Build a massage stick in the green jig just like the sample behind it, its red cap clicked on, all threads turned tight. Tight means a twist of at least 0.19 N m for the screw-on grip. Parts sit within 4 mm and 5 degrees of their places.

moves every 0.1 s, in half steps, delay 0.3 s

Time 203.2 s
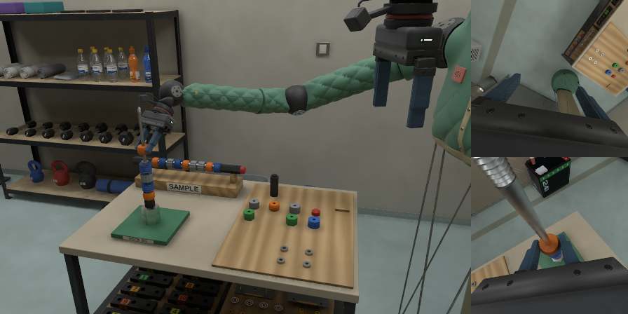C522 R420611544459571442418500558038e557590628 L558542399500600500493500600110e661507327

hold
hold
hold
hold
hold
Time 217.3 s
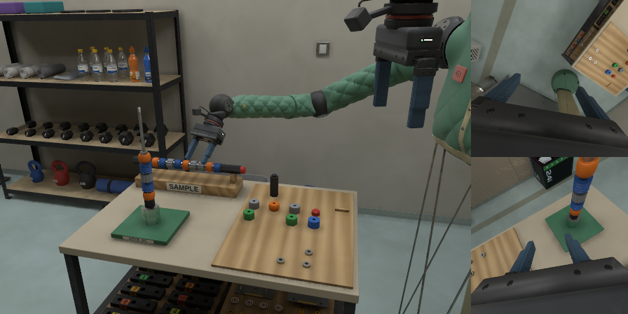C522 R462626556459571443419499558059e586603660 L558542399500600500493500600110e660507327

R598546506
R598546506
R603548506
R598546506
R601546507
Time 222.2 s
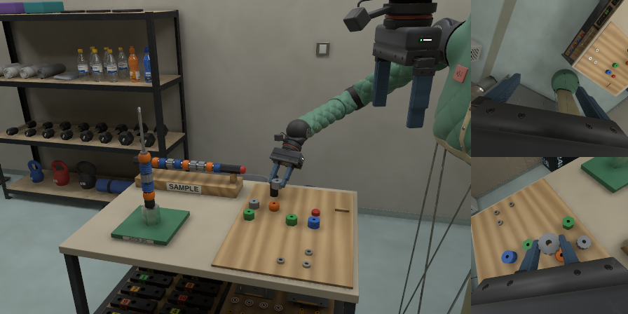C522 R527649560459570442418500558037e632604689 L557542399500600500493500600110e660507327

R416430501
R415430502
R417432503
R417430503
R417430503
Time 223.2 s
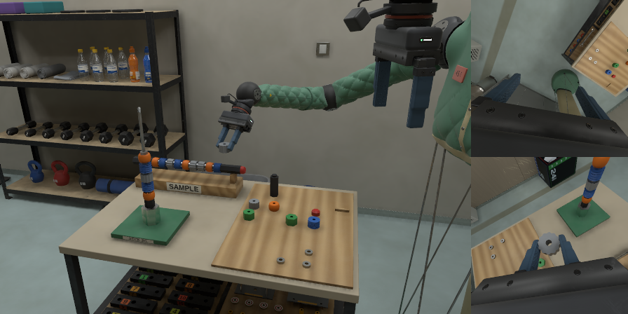C522 R482614561459571442418500558037e600600675 L557542399500600500493500600110e660507327

R419432501
R417430503
R418430504
R420430503
R419432501
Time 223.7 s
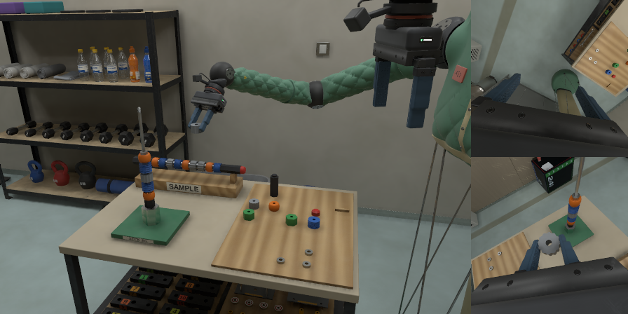C522 R459596560459571442418500558037e583594664 L557542399500600500493500600110e660507327

R421432500
R427436491
R434442481
R451456470
R465466470
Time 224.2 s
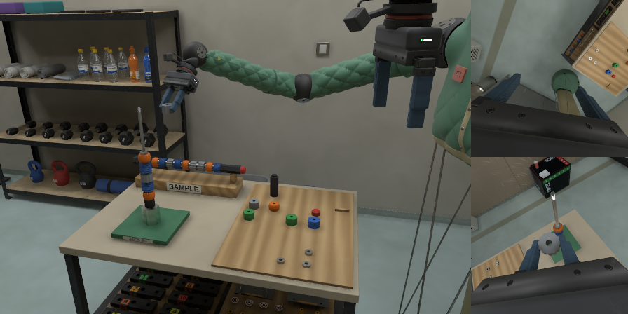C522 R437579560459571442418501558037e567584651 L557542399500600500493500600110e660507327

R480480477
R491486487
R499492496
hold
R501498502
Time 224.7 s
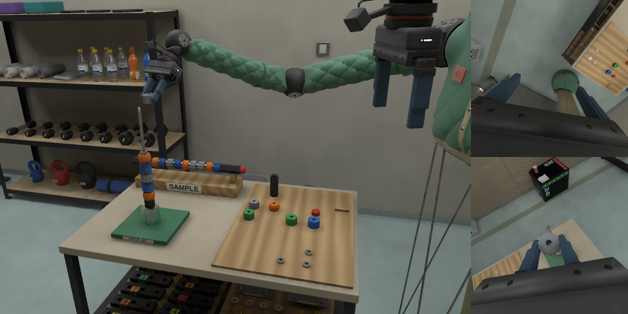C522 R426570553459571442418500558037e556575639 L557542399500600500493500600110e660507327

R501498502
hold
R498496494
R491498487
R484498477
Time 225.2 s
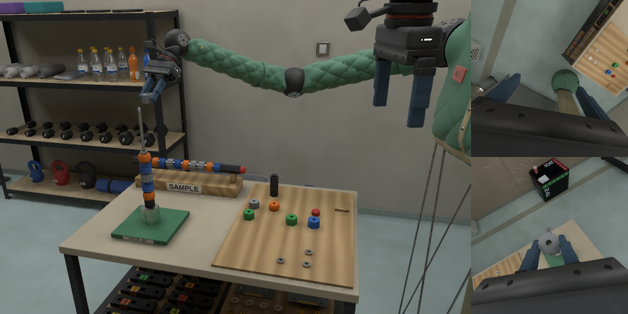C522 R426570553459570442418500558037e555575638 L558542399500600500493500600110e660507327

R478498471
R480498470
R484500477
R493506490
R499510496
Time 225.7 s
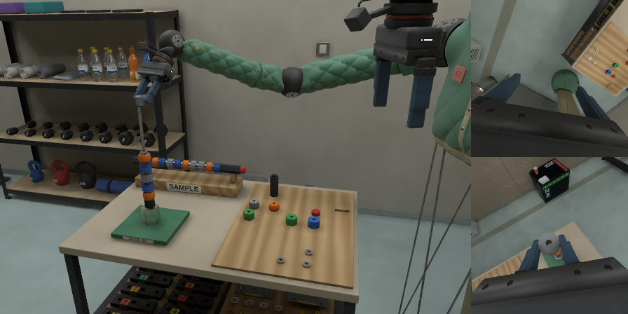C522 R422570546459571442418500558037e553574633 L557542399500600500493500600110e660507327

R504512502
R502510503
R502504503
hold
hold
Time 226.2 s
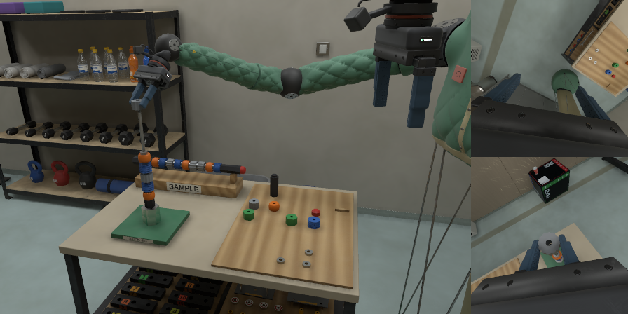C522 R420573544459570442419500558037e551574629 L558542399500600500493500600110e660507327

hold
hold
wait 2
R505496504
hold
hold
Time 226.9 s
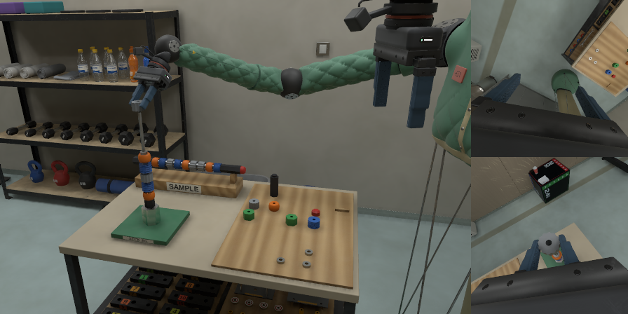C522 R420574544459571442418500558037e551574629 L558542399500600500493500600110e660507327

hold
R501506502
R502520503
R504542502
R502558503
R502576503
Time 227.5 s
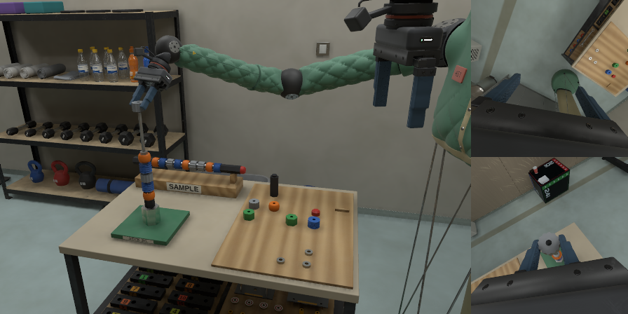C522 R420575544459571442418500558037e551574629 L558542399500600500493500600110e660507327

R502588503
R504582502
R504570502e504536473
R502556503
R501546502
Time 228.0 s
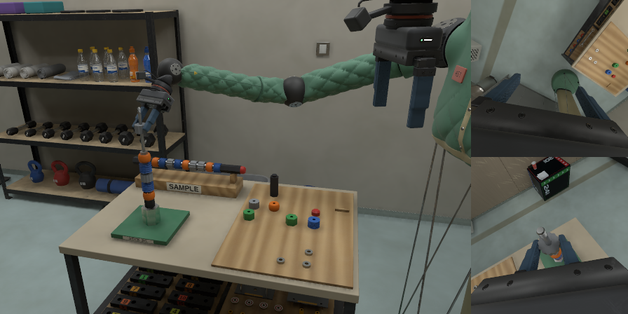C522 R420594544459571442418500558037e554582630 L557542399500600500493500600110e660507327

R502526503
R504516502500500500517
hold
R502498503
hold
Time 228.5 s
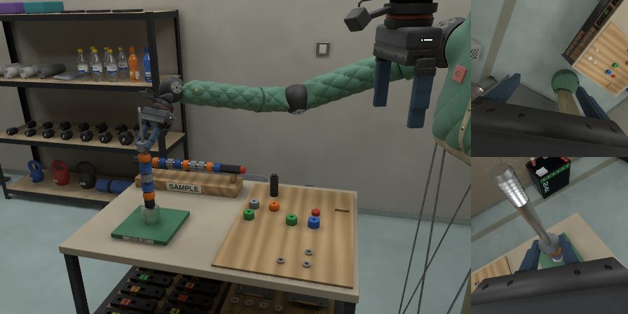C522 R420607544459570442418500558037e557589628 L557542399500600500493500600110e660507327

hold
hold
R511496512
R520494525
R533492543
R546494546500498500490
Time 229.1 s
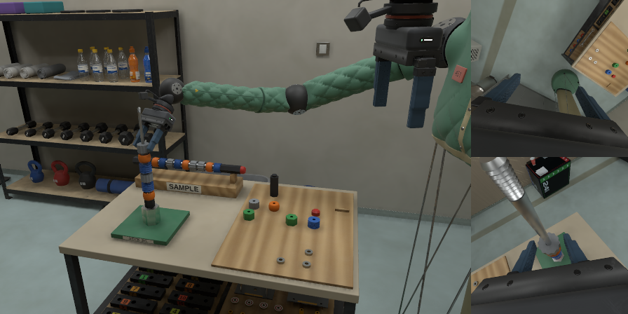C522 R420608544459571442418500558054e557590628 L557542399500600500493500600110e660507327

R556506530500496500500
R562518502500492500500
R570534472499488498500
R576542456499484498500
R581550445500484500500
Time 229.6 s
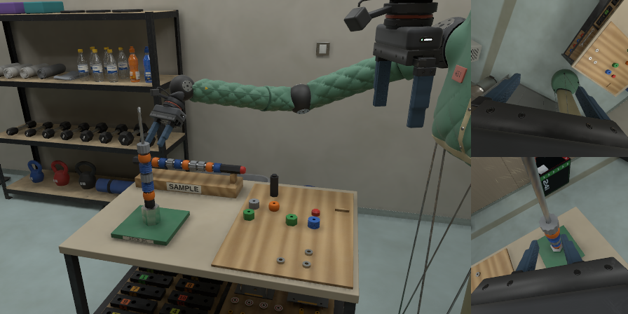C522 R429607552459571442418500557044e564592639 L558542399500600500493500600110e660507327

R583548444500484500500
R586548445500482500500
R587548446500482500500
R585550448499484498500e523544487
R587550444499484498500
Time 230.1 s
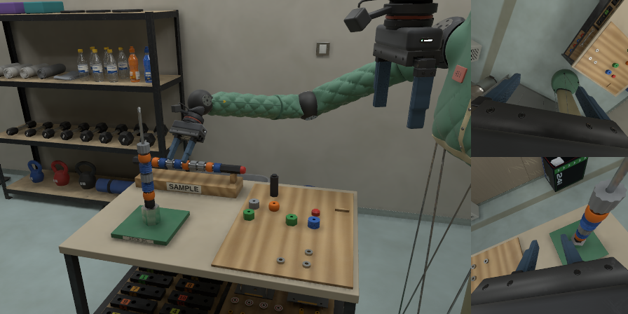C522 R449619540467571437411500546044e572601644 L557543399500600500493500600110e660507327

R586550442500482500500
R584548446498482501500
R586550445499482498500
R586550445499484498500
R587548444500484500500
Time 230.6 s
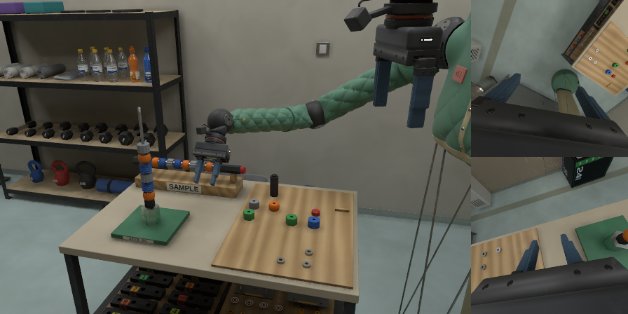C522 R471633525477571433405500532044e579611644 L558542399500600500493500600110e660507327

R587550446500482500500
R586548445500482500500
R584550446500484500500
R584548446500484500500
R589550445499482498500
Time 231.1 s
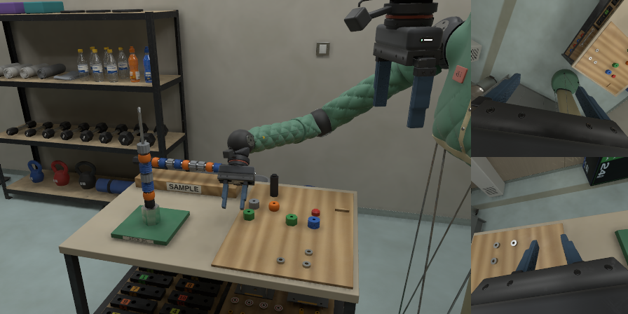C522 R494647510488571430401500517044e585619642 L558542399500600500493500600110e660507327

R581544448498484501500
R574542455500486500500
R562534463500488500500
R548526470500490500500
R534518479500494500500
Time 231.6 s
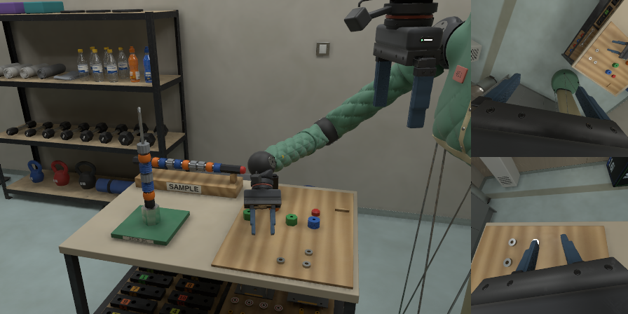C522 R515660495498571429400500502044e590627637 L558542399500600500493500600110e660507327

R520508491500496500500
R511502498
hold
hold
hold
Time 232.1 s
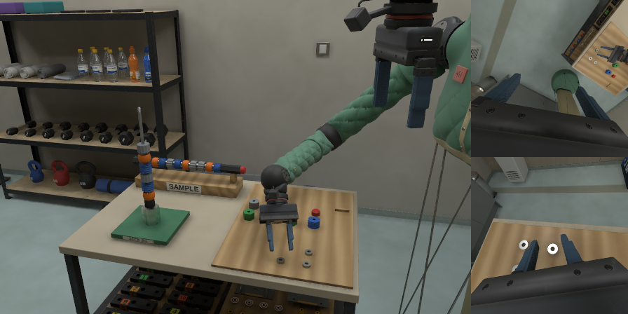C522 R526667488504571430400500494044e592631633 L557542399500600500493500600110e660507327

hold
hold
R500498500
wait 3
R502508503
R502520503
R502532503
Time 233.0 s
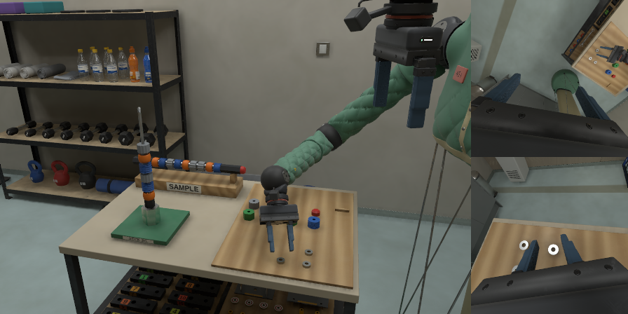C522 R526667487504571430400500494044e592631633 L557542399500600500493500600110e660507327

R501534502
R501528502
R503518501
hold
hold
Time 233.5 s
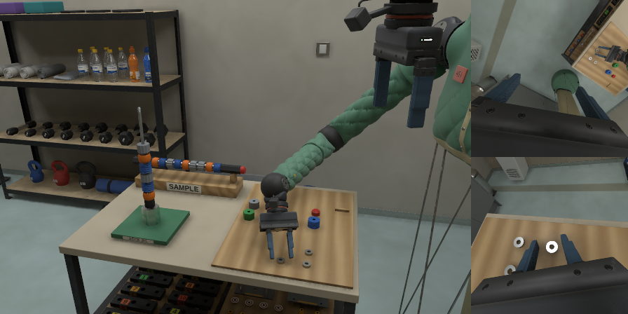C522 R527675488504571430400500494044e594633632 L558542399500600500493500600110e660507327

R501498502500500500468
hold
hold
hold
hold
hold
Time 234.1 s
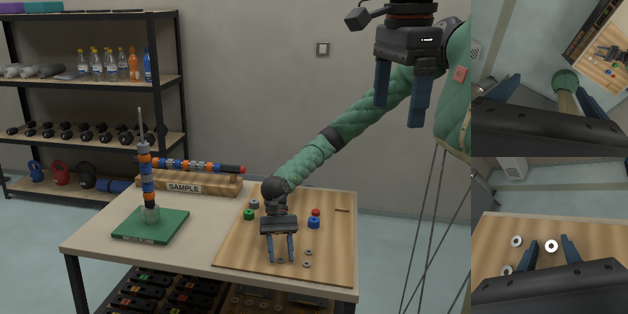C522 R527676487504571430400500494035e594634632 L558542399500600500493500600110e660507327

R501496502
R501484502
R499468503
R496444508500502500500
R487424513e483484504
R467416527498506501500e480478509
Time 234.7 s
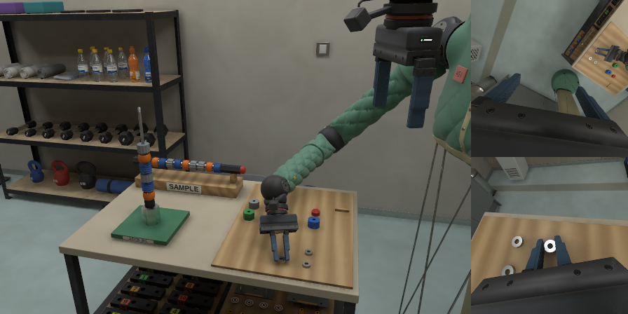C522 R526675487504571430400500494021e594633632 L557542399500600500493500600110e660507327

R451422538499510498500
R436426548499514498500
R433430550500514500500
R430432554500514500500
R429430555498514501500
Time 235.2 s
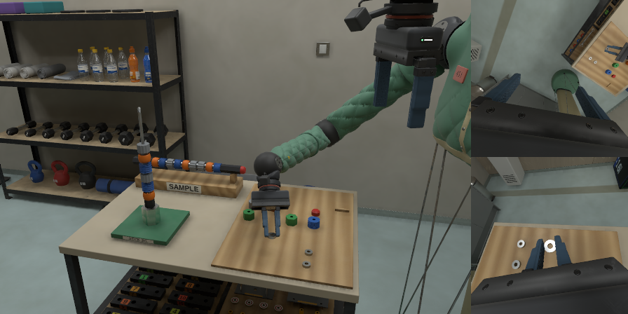C522 R518656494501571429400501500021e590628636 L558542399500600500493500600110e660507327

R430430554498514501500
R429430555501516502500
R432432553500516500500
R429430552500516500500
R430432554500514500500
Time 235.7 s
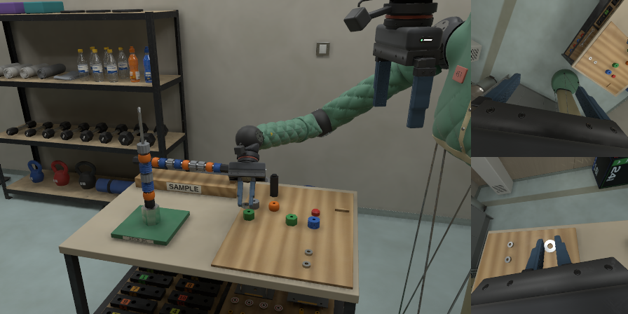C522 R499639507491570430401500513021e585619642 L557542399500600500493500600110e660507327

R430432554501514502500
R430432554501514502500
R430430554500516500500
R432430553500516500500
R431428556498514501500
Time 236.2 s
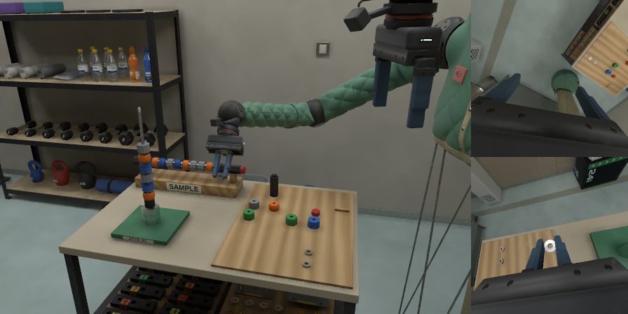C522 R480621521481571432404500526021e579609646 L557542399500600500493500600110e660507327

R432432553498514501500
R430432557500516500500
R430430557501516502500
R430428557501514502500
R430430554500514500500
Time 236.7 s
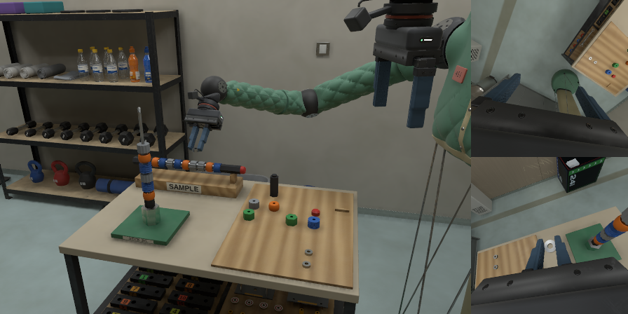C522 R461604535473570434408501539021e573599648 L557542399500600500493500600110e660507327

R430430554500516500500
R431430556500516500500
R435432551501514502500
R440438533499512503500
R446446512499510503500
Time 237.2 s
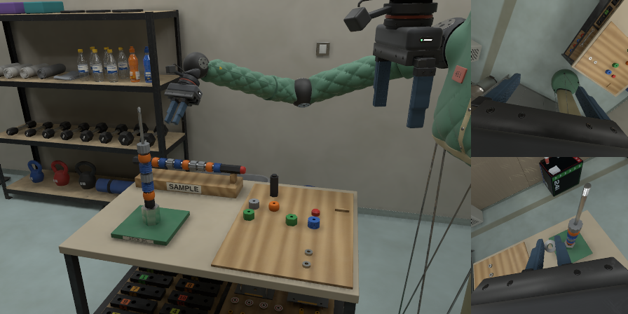C522 R442586549464571439414501551021e566587646 L557542399500600500493500600110e660507327

R454456492500506500500
R464464479
R479478476
R490486485
R498492497
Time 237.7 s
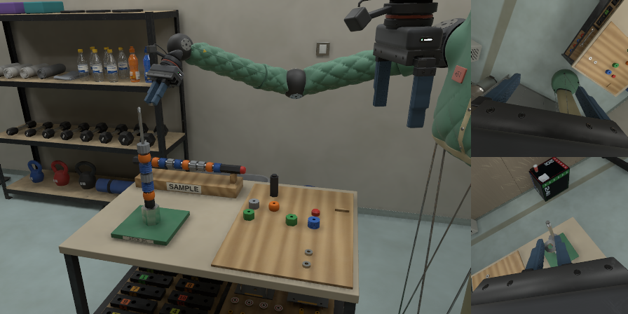C522 R427573553460571442418501558021e557577640 L557542399500600500493500600110e660507327

hold
hold
hold
hold
hold
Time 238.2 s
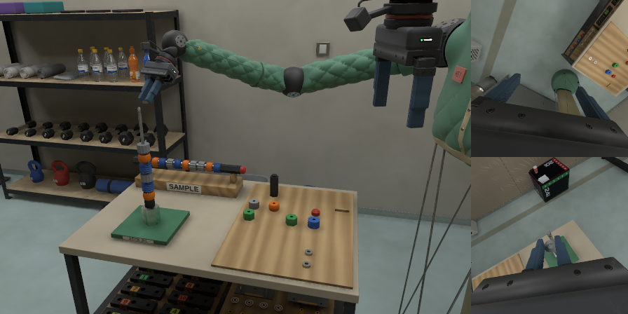C522 R424571550459571442418500558021e554574636 L558542399500600500493500600110e660507327

R503496501
hold
hold
hold
R497498492
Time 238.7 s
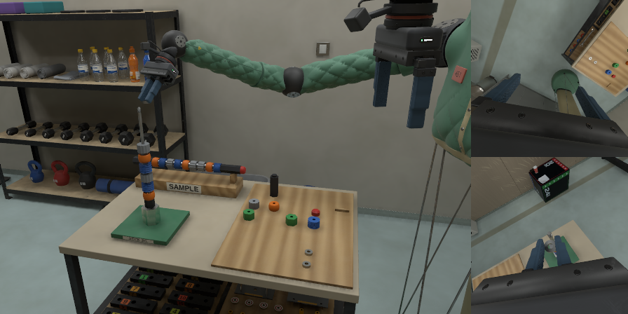C522 R424571550459571442418500558021e554574636 L557542399500600500493500600110e660507327

R490500482e481500457
R482500473
R480500470
R487504480
R496510493
R502512503
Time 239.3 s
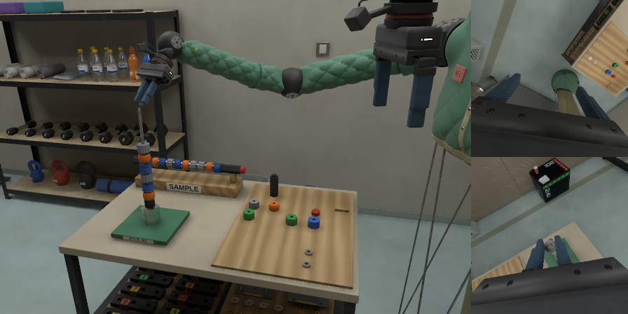C522 R421571545459571442418500558021e552574631 L557542399500600500493500600110e660507327

R503510505
R502506503
hold
hold
hold
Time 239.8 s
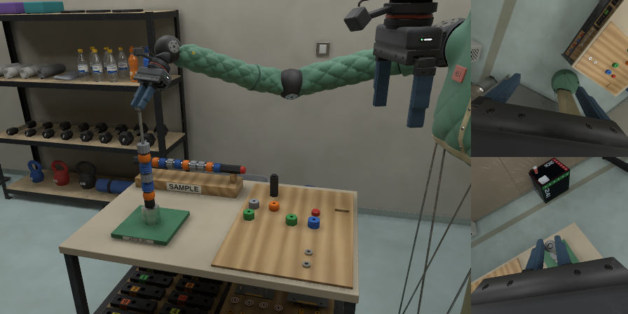C522 R420574544459571442418500558021e551574629 L558542399500600500493500600110e660507327

R504508502
R505522504
R503548505
R502570503
R501600502
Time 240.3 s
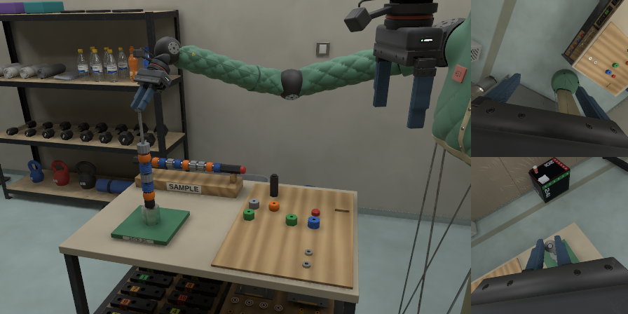C522 R420576543459571442418500558021e551575628 L558542399500600500493500600110e660507327

R498584501
R502568503
R504548502
R507528503
R505518504500500500518
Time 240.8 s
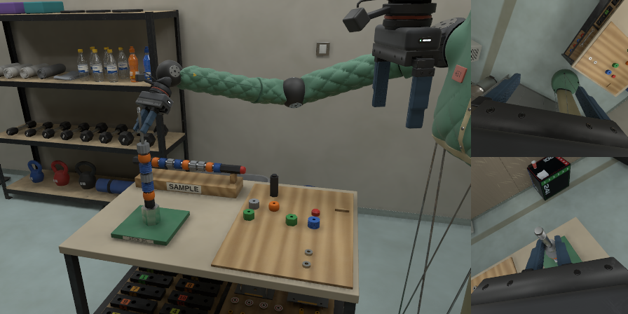C522 R419596543460571442418501558021e554583628 L557543399500600500493500600110e660507327

hold
R501500502
hold
hold
hold
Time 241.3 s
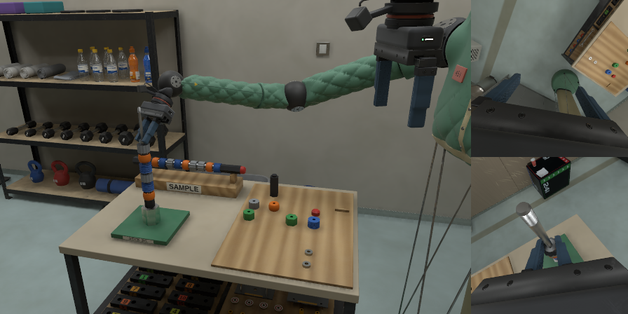C522 R420602543459571442418500558033e556587628 L558542399500600500493500600110e660507327

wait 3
R502496503
hold
hold
R510496515
R521494527
R535494544e517516525
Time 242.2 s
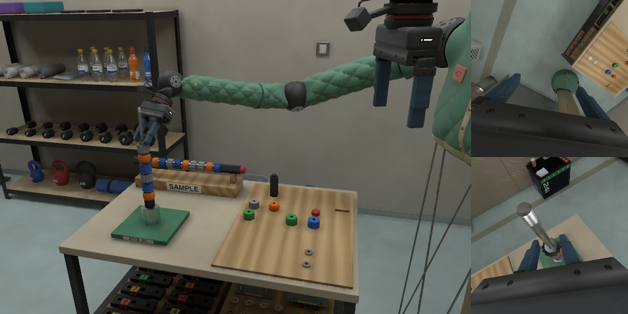C522 R420602543459571442418500558039e556586628 L557542399500600500493500600110e660507327

R547498553500496500519
R558512550500486500500
R564526534498476501500
R576548524500466500500
R583560516500458500500
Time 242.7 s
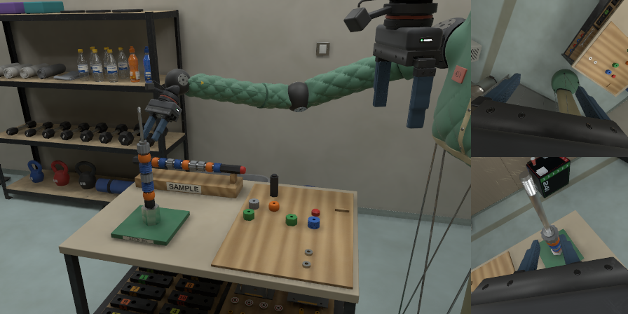C522 R426602551460571442418500557039e561589637 L558543399500600500493500600110e660507327

R591568514499452498500
R592570515499450498500
R593570517499450498500
R596570517500448500500
R596570517500448500500
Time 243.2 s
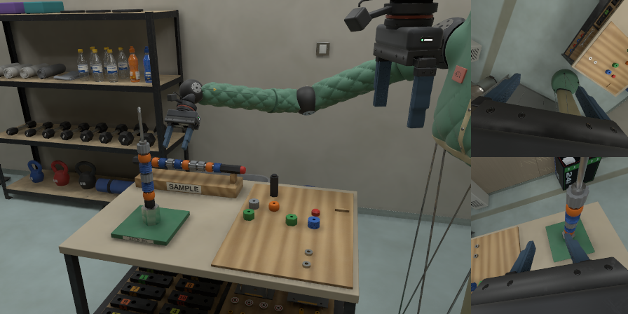C522 R446614557479571432404500529058e571597647 L558542399500600500493500600110e660507327

R593568517499450498500e518528495
R593570520501452497500
R594572521502450499500
R595572523500450500500
R592568522499450498500
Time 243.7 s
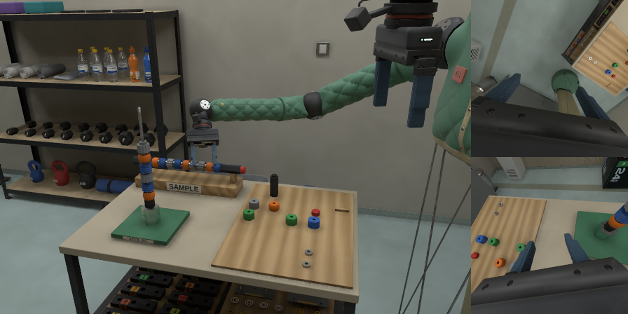C522 R470633561510571430401500485058e580604652 L558542399500600500493500600110e660507327

R591568521499450498500
R587564521500452500500
R581562520502456499500
R568550519502464499500
R554540516500470500500
